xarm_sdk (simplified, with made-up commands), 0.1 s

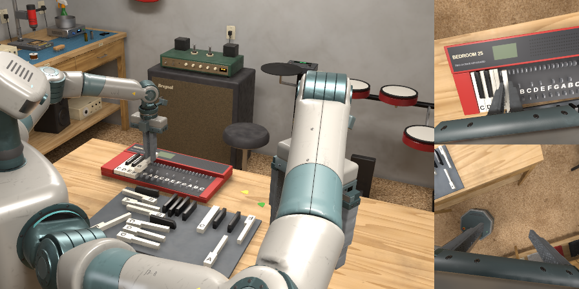R 387 -479 1272, 0 0 -100, 0 -100 0, 128. L 673 495 934, 0 -1 -100, 44 -90 0, 11. Base. Camera -163 -900 1776, 57 69 -44, 78 -63 2
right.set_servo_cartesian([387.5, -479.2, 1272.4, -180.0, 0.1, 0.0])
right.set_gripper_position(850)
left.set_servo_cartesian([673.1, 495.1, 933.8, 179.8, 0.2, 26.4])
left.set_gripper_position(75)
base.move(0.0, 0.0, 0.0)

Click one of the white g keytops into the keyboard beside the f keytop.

right.set_servo_cartesian([387.4, -479.2, 1272.4, -179.9, 0.1, 0.0])
left.set_servo_cartesian([676.1, 496.1, 926.9, 179.8, -0.1, 26.4])
left.set_gripper_position(0)
